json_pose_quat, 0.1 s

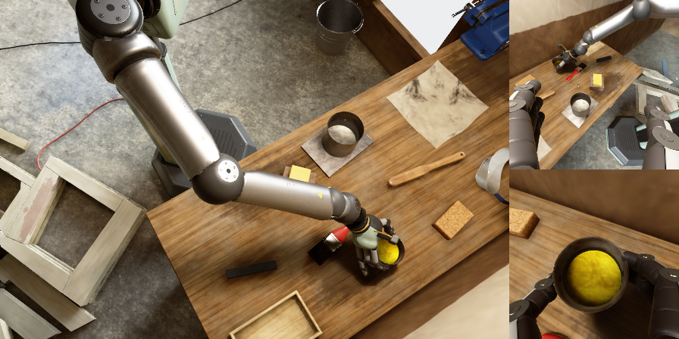R 771 -422 75, 67 -17 -72, -26 -97 -1, 77, tips 0 -51 145, 23 42 147, 0 44 147, -23 82 144. L 570 80 508, -7 -81 -58, -100 6 4, 126, tips 0 76 145, 23 -74 147, 0 -74 147, -23 -74 147. Camera 461 -633 1106, -9 32 -94, 97 24 -1
{"right": {"position": [0.771, -0.422, 0.075], "rotation": [0.045, 0.920, -0.124, 0.370], "gripper": 0.077, "thumb": [0.000, -0.051, 0.145], "index": [0.023, 0.042, 0.147], "middle": [0.000, 0.044, 0.147], "ring": [-0.023, 0.082, 0.144]}, "left": {"position": [0.570, 0.080, 0.508], "rotation": [0.345, 0.618, -0.640, 0.300], "gripper": 0.126, "thumb": [0.000, 0.076, 0.145], "index": [0.023, -0.074, 0.147], "middle": [0.000, -0.074, 0.147], "ring": [-0.023, -0.074, 0.147]}}

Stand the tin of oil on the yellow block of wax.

{"right": {"position": [0.758, -0.417, 0.084], "gripper": 0.063, "thumb": [0.000, -0.032, 0.143], "index": [0.023, 0.026, 0.145], "middle": [0.000, 0.029, 0.145], "ring": [-0.023, 0.081, 0.144]}, "left": {"position": [0.570, 0.080, 0.509], "rotation": [0.345, 0.618, -0.640, 0.301]}}
